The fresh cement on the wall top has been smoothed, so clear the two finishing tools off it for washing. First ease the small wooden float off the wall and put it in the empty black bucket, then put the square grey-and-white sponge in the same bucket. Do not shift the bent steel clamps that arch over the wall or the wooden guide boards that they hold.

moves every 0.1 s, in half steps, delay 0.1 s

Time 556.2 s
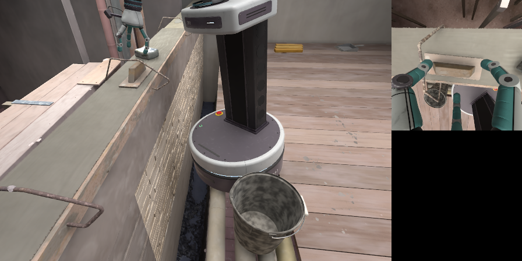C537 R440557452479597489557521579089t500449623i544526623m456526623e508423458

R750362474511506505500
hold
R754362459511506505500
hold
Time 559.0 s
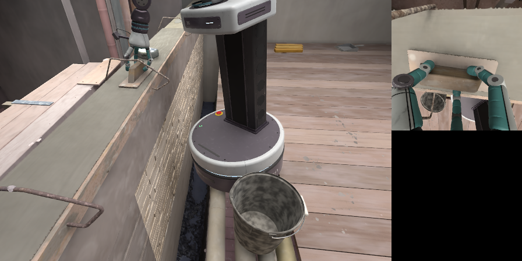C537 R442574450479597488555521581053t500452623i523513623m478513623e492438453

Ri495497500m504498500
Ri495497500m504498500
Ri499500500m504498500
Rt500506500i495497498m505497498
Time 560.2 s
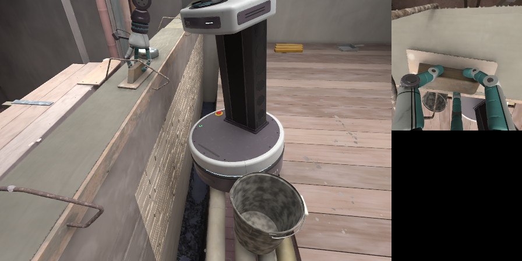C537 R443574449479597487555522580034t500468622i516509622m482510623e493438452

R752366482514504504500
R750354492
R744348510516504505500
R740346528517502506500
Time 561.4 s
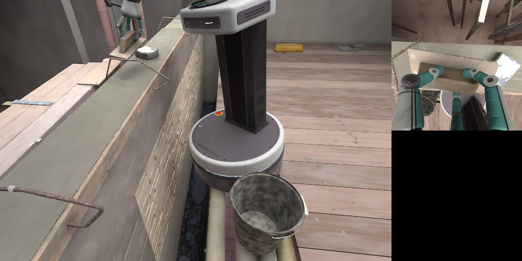C537 R432548472471596499553518583033t500469622i516509622m482510623e514419468

R744266372503468523500
R766312334502460515500
R780340312502454513500
R789350301503454514500
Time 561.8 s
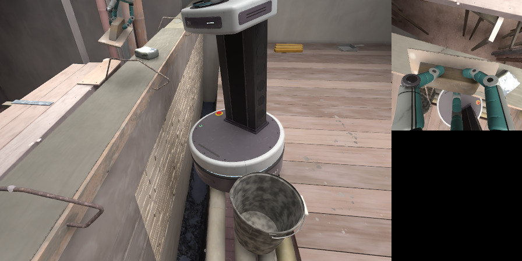C537 R430537453464592487527524593033t500469622i516509622m482510623e527413464

R802354295502456515500
R817354290501458517500
R835356287503458518500
R849360286503460518500
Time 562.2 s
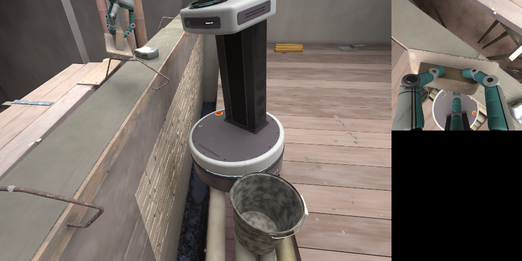C537 R440538423470590468488530595033t500470622i516509622m482510623e526415453

R862370289502462520500
R871380289501462522500
R878392292500464523500
R885406296497466524500
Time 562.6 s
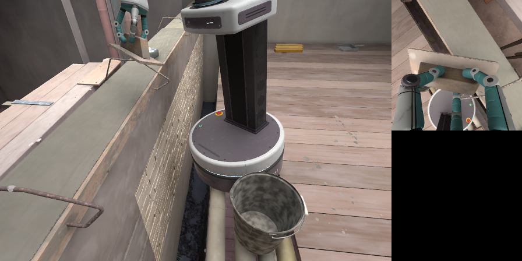C537 R457539403482589458459532586033t500470622i516509622m482510623e528417445

R896422305496468526500
R905440317496468526500
R915464344499470525500
R921486369500472523500
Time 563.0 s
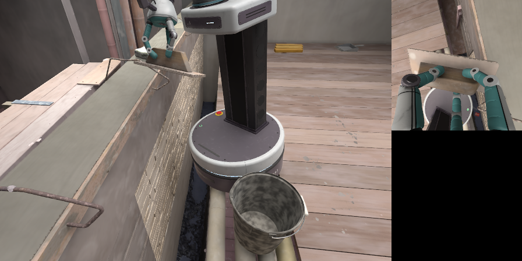C537 R481545388497589454434533567033t500470622i516509622m482510623e531422431

R916496385499476525500
R917510413499476525500
R911532443503478525500
R902556472511480525500
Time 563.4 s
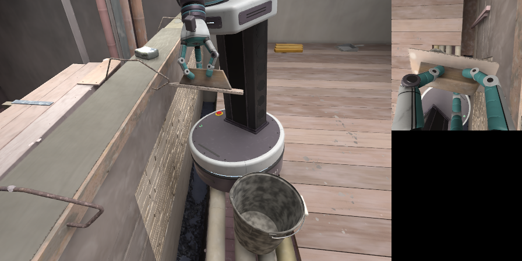C537 R507556376510588453416533543032t500470621i516509621m482510623e541436412

R887576498517482526500
R873588518521484527500
R858596534522484530500
R844600549524484531500
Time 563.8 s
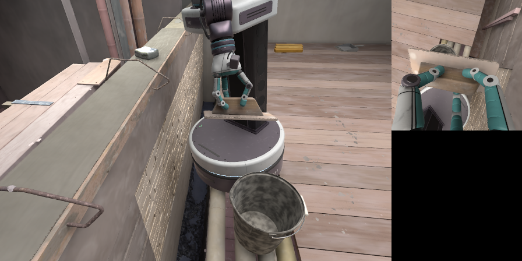C537 R528575369518590459409530527032t500470621i516509621m482510623e551456399

R828606561524486533500
R810612566524488533500
R789616567525490536500
R766618567524492538500
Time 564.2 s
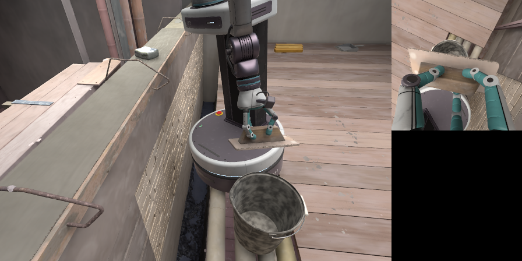C537 R546597365522592467405528513032t500470621i516509621m482510623e562480395

R737612568524496538500
R709600572523500540500
R683580573521502538500
R666560570517504538500
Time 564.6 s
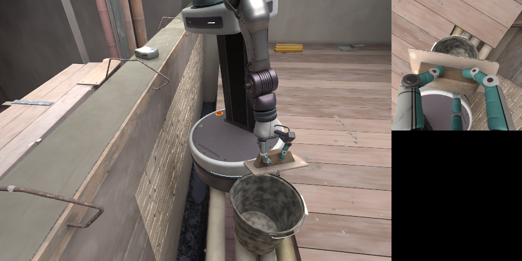C537 R557616364522595476403524507032t500470621i516509621m482510623e565502398

R655534568
hold
R649502560
hold
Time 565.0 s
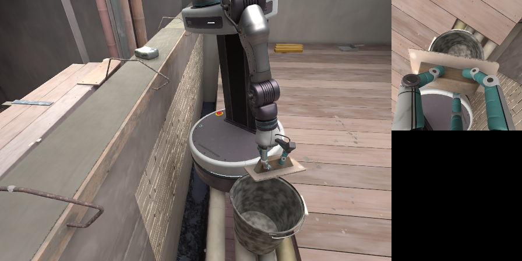C537 R557620365521595479403523507032t500470621i516509621m482510623e565507399

R633490559508508537500
hold
hold
hold
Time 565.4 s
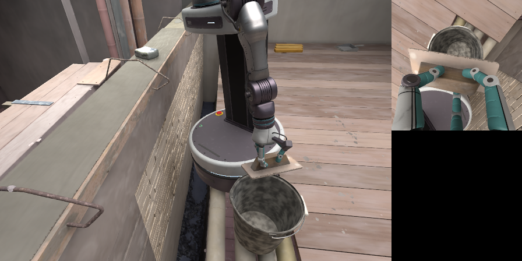C537 R555619367521596481403522507032t500470621i516509621m482510623e564505398

hold
hold
R648504550e507538511
R648518550e507550511
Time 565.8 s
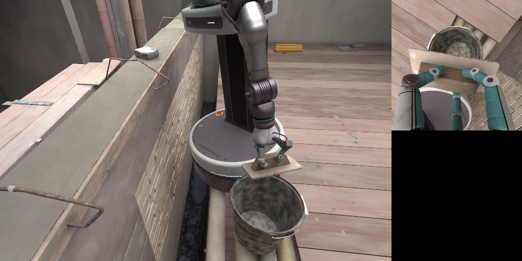C537 R555619367521596481403523507032t500470621i516509621m482510623e564505398

R646532549e507566511
R647544547e508578514
R647552547e509586517
R647550547e510586515
